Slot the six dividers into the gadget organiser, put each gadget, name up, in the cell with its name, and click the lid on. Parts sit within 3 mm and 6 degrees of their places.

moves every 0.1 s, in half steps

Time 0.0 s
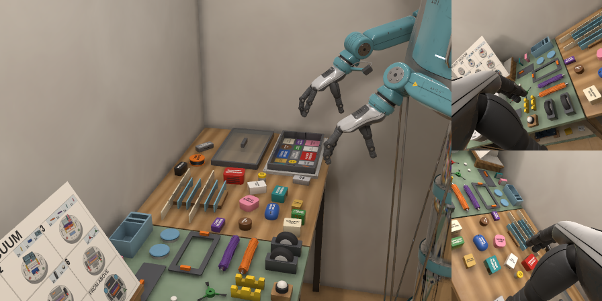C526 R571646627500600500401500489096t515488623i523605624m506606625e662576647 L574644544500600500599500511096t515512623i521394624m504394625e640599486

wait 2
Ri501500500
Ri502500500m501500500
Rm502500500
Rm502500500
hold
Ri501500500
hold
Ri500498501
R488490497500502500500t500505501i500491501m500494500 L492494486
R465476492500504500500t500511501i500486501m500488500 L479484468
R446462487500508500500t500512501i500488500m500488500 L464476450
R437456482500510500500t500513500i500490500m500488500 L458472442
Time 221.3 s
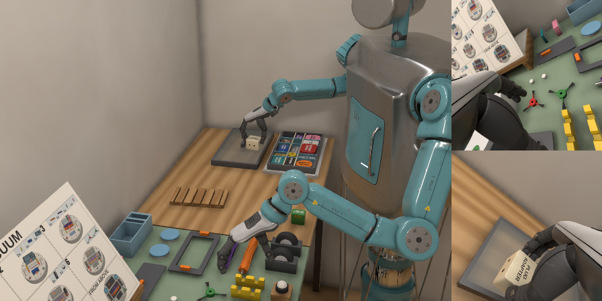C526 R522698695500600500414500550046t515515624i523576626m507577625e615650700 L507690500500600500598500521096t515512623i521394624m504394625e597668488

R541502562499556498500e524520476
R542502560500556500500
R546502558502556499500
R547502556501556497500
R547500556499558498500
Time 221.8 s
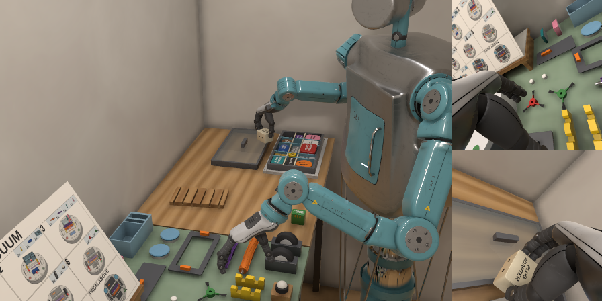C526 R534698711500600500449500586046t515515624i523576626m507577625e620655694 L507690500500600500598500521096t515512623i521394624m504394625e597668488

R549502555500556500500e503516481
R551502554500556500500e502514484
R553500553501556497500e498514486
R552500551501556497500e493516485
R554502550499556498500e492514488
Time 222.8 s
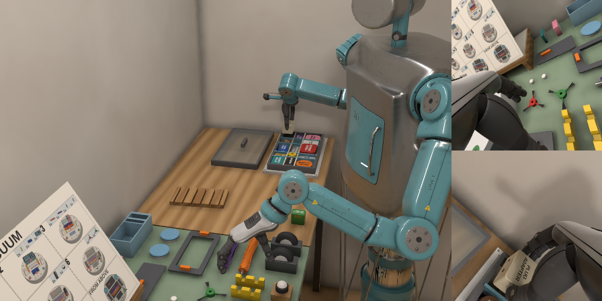C526 R558700734500600499527501596046t515515624i523576626m507577625e620662687 L507690500500600500598500521096t515512623i521394624m504394625e597668488

R504504505502500499500
hold
hold
R500508500500502500500
R500516500502502499500
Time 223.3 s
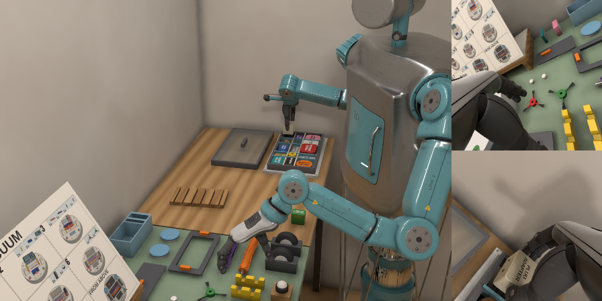C526 R559702735500600500528500596046t515515624i523576626m507577625e620662686 L507690500500600500598500521096t515512623i521394624m504394625e597668488

R500522500
R500524500
R500524500
R502524499
R500518500
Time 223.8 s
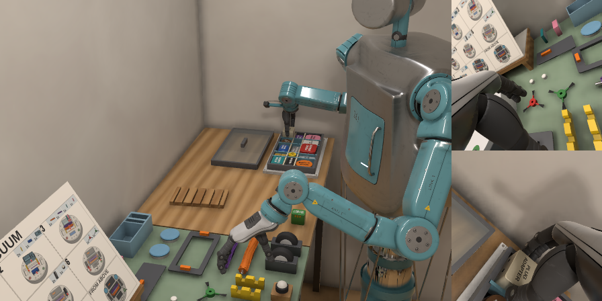C526 R559708735501600501528499596046t515515624i523576626m507577625e620663685 L507690500500600500598500521096t515512623i521394624m504394625e597668488

R501512502
R501506502
R500502500
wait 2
R500502500t500506500i500497500m500497500
Rt500499500i500499500m500499500
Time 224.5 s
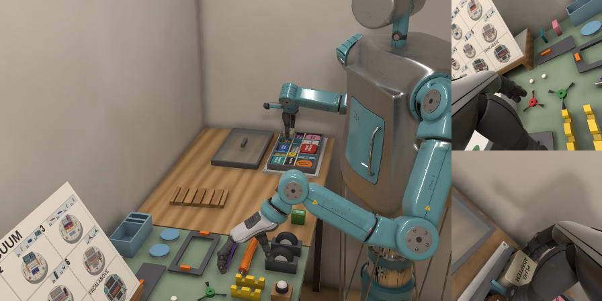C526 R559709735501600501528499596047t515514625i523576626m507577625e620664684 L507690500500600500598500521096t515512623i521394624m504394625e597668488

Ri500501500m500501500
Rt500499500i500502500m500502500
Rt500499500i500503500m500503500
Rt500498500i500504500m500504500
Rt500495500i500509500m500508500
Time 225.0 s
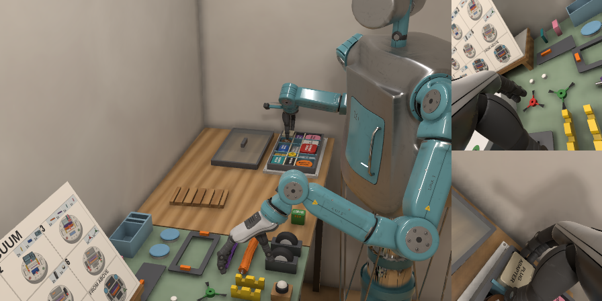C526 R559709735501600501528499596053t515511625i523579626m507580625e620664684 L507690500500600500598500521096t515512623i521394624m504394625e597668488

Rt500497500i500509500m500508500
Ri500508500
Ri500501500
R496486495500498500500i500498500m500499500
R489462490500492500500i500497500m500498500e504488514
